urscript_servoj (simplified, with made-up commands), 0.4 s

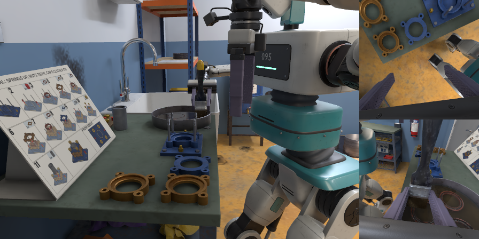R joints 105 137 -112 127 -42 74 -84, 233 -314 72, 37 82 -45, 91 -42 -1, 50. L joints 121 46 -87 122 122 -99 39, 319 163 187, 1 0 -100, -65 -76 -1, 128. Torso joints 303. Base. Camera 648 726 331, -28 -92 -27, -95 30 -2
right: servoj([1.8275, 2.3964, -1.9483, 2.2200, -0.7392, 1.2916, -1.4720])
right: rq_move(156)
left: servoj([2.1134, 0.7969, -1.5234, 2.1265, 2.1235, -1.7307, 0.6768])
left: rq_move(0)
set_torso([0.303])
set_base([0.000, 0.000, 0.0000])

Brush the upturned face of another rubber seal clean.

right: servoj([1.9046, 2.1768, -2.0042, 2.0473, -0.7124, 1.2493, -1.4576])
right: rq_move(176)
left: servoj([2.1129, 0.7981, -1.5237, 2.1287, 2.1223, -1.7295, 0.6772])
set_base([0.000, 0.000, 0.0001])
